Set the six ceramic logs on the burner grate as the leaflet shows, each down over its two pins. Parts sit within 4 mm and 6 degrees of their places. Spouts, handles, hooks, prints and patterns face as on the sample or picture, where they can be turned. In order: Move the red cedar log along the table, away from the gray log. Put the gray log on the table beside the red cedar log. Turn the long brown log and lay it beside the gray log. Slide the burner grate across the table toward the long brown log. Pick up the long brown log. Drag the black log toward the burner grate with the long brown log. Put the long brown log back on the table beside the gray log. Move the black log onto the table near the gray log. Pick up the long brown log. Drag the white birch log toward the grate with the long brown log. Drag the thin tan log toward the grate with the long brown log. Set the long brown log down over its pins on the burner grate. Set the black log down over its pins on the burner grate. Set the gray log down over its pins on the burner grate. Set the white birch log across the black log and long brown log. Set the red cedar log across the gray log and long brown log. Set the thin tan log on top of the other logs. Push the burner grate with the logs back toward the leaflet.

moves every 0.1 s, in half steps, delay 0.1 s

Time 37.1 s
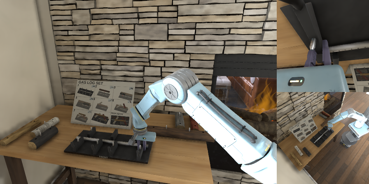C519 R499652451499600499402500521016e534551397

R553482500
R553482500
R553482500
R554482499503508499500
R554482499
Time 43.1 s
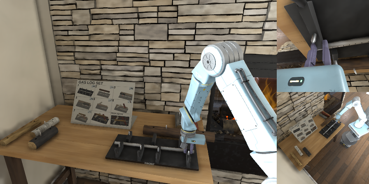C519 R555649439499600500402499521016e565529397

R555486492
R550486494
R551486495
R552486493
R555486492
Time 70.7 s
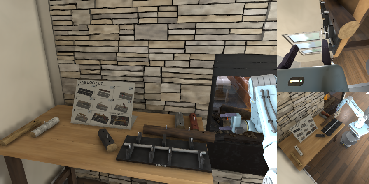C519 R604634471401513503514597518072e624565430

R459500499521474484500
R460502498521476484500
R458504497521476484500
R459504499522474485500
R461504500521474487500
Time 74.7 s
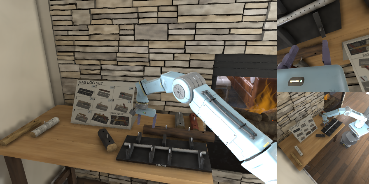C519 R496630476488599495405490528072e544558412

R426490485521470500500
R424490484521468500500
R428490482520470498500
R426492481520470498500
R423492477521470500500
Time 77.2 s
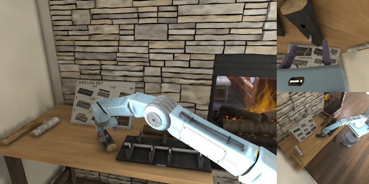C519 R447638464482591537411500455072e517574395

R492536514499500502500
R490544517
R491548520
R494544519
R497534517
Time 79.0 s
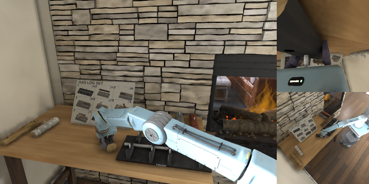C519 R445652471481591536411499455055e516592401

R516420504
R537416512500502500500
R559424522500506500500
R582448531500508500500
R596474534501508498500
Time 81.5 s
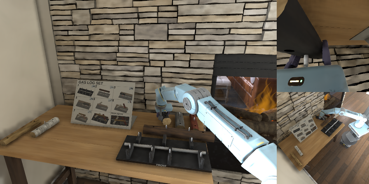C519 R529645526493591540401500484055e559579431

R501534503500502500500
R500526500
R501516498
R501510498
R500504500
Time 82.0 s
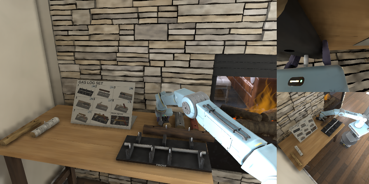C519 R529653527494591541401500485055e558584432

R500502500
hold
R501500498500500500514
R498500499
hold
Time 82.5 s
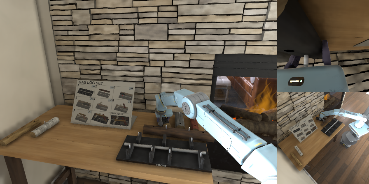C519 R529653527493591541401500485058e558584432

R496500500
R492500498
hold
hold
hold
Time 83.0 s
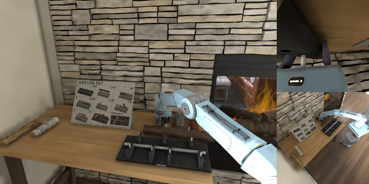C519 R528653527494591541401500485069e558585432

R500488500500500500503
R498470499
R499444497
R503426495
R515424481492508502500
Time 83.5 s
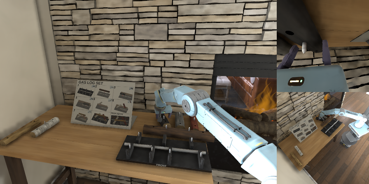C519 R528644526494591541401500485072e558581431

R531438467483516506500
R547460467479522509500
R556480470479526509500
R563492474478528510500
R563496474479528509500
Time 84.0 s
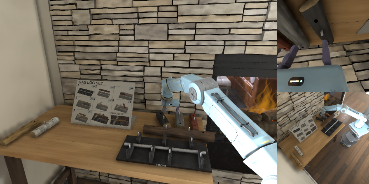C519 R539632518493596527400492504072e563567428

R563502474479528509500
R562504473479528509500
R563504474479528509500e542484503
R559506474480528507500e542486503
R557506473480528507500e537488500
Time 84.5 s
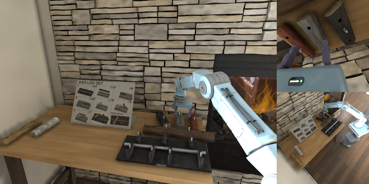C519 R557633511490599510407487533072e573561429

R555506472481530510500
R555506472481530510500
R555506469482528508500
R550506469482528508500
R547506470481528510500
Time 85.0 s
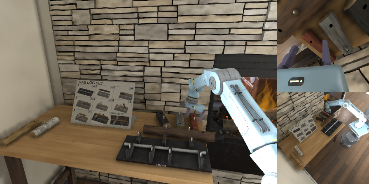C519 R572635503482598496421488560072e583558429

R546506471479528509500
R545504470480528507500
R541504468482528508500
R539504467481528510500
R538504469481530510500
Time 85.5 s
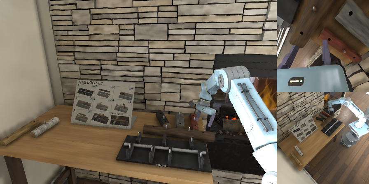C519 R584636494471594484442496581072e592555428

R536504470481530510500
R534502469481528510500
R531502470481528510500
R528502472481528510500
R528500472479528509500
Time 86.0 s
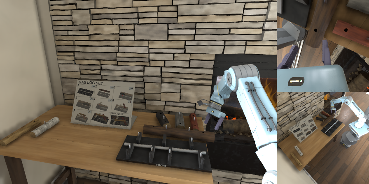C519 R594637486457587478466507594072e600554427

R525500473478526510500
R521500475480528511500
R517500478480528511500
R514498480480526511500
R511500481480526511500
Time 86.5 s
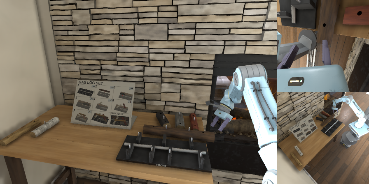C519 R600637479442577475491524597072e607554427

R513502482480526511500
R509502484480526511500
R509502484477526512500
R510502487477524512500
R510504487477524512500
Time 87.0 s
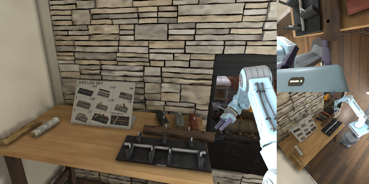C519 R603637474428565476511544589072e612555427

R509504489477524512500
R510504490477524512500
R509504492477524512500
R507504492477524512500
R507504492478522515500
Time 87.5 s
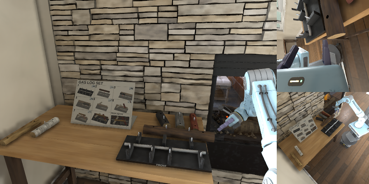C519 R605638471416551482524564573072e617558428

R508506493478522515500
R509506496476522514500
R506506497476520514500
R508506498475522516500
R510508499477522517500
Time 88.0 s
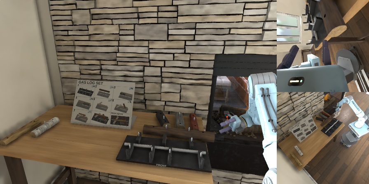C519 R607640470407535491526582550072e622562429

R510510499477520517500
R507510500477520517500
R509510501476520518500
R511512502477520519500
R509516505478520518500
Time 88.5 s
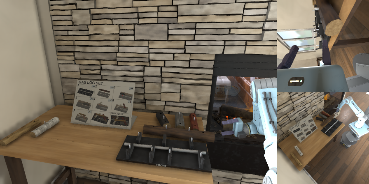C519 R610643470402519504519595525072e627568430

R506520506477520519500
R506526506478522522500
R505532507482520520500
R492544509485516514500
R480550511491512511500
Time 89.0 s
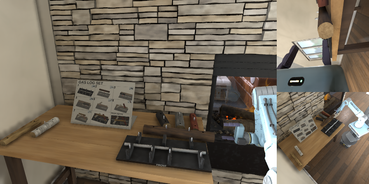C519 R611650472402503520503600503072e631578432

R476542509
R481526505
R487512502
R496504500
hold
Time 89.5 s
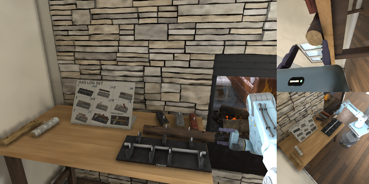C519 R606658474403500524500600501072e629586435

hold
hold
R489500503498500499500
R475502507
R465502510
R462500510
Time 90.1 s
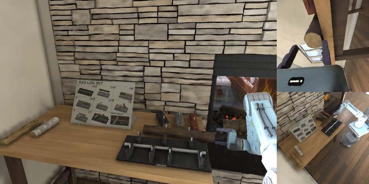C519 R603658475403500524500600500072e626586436

R463498509
R471500506500500500460
R485498503500500500460
R495496501500500500460
R500496500500500500460
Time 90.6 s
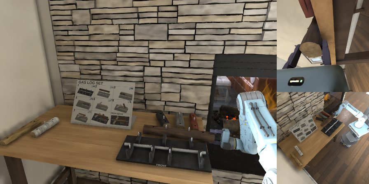C519 R596658476403500524500600500052e620585438

R500500500500500500460
R502502501500500500490
R500502500500500500490
R500502500500500500490
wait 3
R502494501
R502488501501500503500
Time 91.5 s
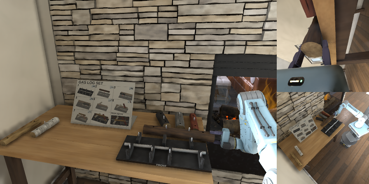C519 R596657476403500524500600500046e620585438

R500476500501500505500
R500468500
R499462502
R500460500504500514500
R500462500
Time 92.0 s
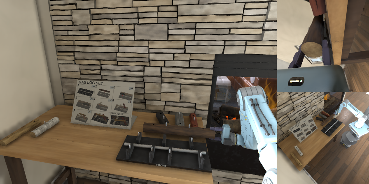C519 R596651476403502524502600500046e618579437

R500468500
hold
R498492499501500510500
R500496500502500513500
hold
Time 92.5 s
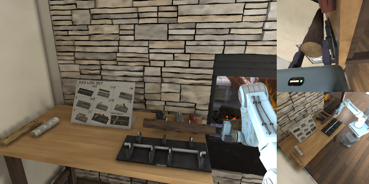C519 R596646476403499524499600500046e619575435

hold
hold
hold
R500496500503500511500
R493492500
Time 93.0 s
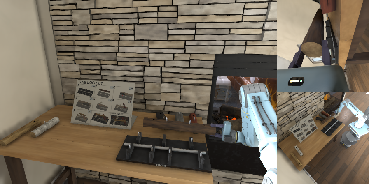C519 R596646476403498524498600501046e619575435

R479488500500502507500
R454478499500502504500
R428466500501500503500
R411458502502502504500
R401454501501502505500
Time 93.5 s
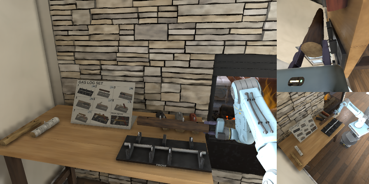C519 R584641477404502527502600500046e610570435

R399458500501502505500
R399460500501502505500
R397462499501502505500
R396464500501502505500
R394466499501502505500
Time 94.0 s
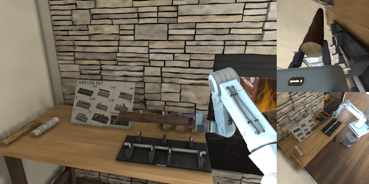C519 R556631477405506531506600498047e583558429

R393468498501502505500
R393472498503502506500
R394474499503502506500
R393476498503502506500
R393476498503502506500
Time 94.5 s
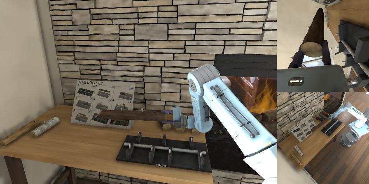C519 R526624477407511535510599496047e559552417

R393478498503502506500
R391482497503502506500
R392484496503500506500e442506460
R392486496503500506500
R389488496503500506500
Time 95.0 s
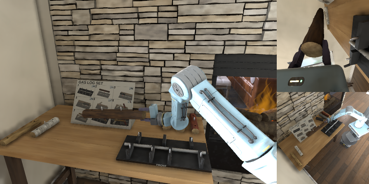C519 R496621476409515538513599494047e542551405

R394490497503500506500
R390490495
R390492495505498507500e458528476
R392494496504498505500e458532476
R389494496e464536482
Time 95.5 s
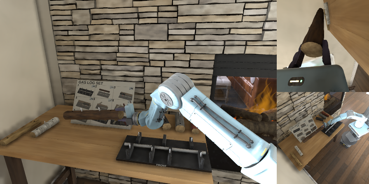C519 R466620475410518539516598492047e529556396

R393494498505498507500e467544493
R399496500503498506500e470548496
R420500498e476546502
R456512500e484540507
R484512504e494526506
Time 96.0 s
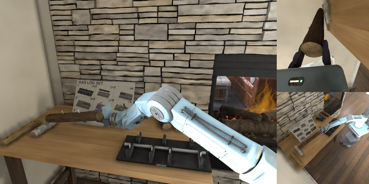C519 R440621473410521539519598491047e521566393

R495504504e496514502
R501494503504498509500e499508502
hold
hold
R499494502
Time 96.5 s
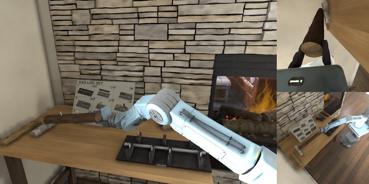C519 R439623474410520538519598492047e520569395

hold
hold
R500494500505500507500
R500494500
hold
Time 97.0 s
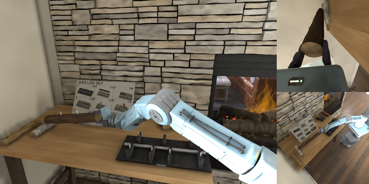C519 R439623474410520538519598493047e520569395

hold
hold
R497492501
hold
R500492500
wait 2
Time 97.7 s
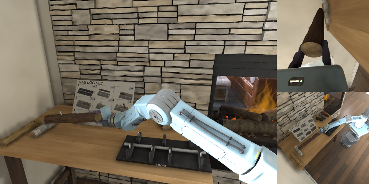C519 R439623474410520538519598493047e520569395

R491494504
R480492507
R464492514
R452492519
R446492522505498512500e493558521
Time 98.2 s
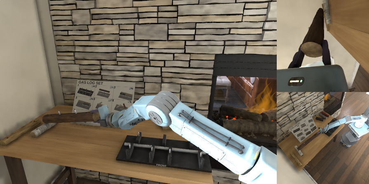C519 R435622476410521539519598492047e519572396

R444490521e494566522
R444492521e498576524
R451496521e501582526
R470506513
R485516505
